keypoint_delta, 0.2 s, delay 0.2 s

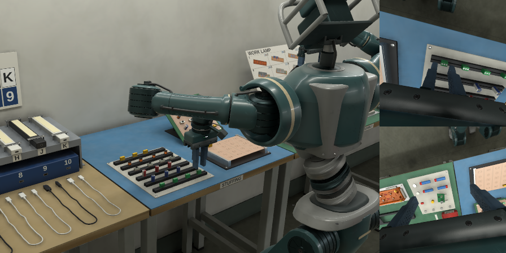R 467 422 1682, 0 100 0, -77 0 -64, 110. L 55 686 1402, -1 100 1, -77 -1 -64, 23. Base. Camera 732, 1 37 93, 100 -3 0

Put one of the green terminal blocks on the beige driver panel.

R500500500 L500503498500500499500501500 B500500500
